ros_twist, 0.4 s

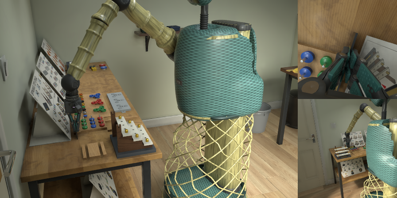R 776 -39 42, 0 0 -100, 98 -18 0, 3. Base. Camera 1031 1366 711, -40 -84 -36, -90 44 -3

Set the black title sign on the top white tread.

twist: {linear: {x: 0.000, y: 0.001, z: 0.026}, angular: {x: 0.00, y: 0.00, z: 0.00}}
gripper: {position: 0.000}
cmd_vel: {linear: {x: 0.000, y: 0.000}, angular: {z: 0.000}}
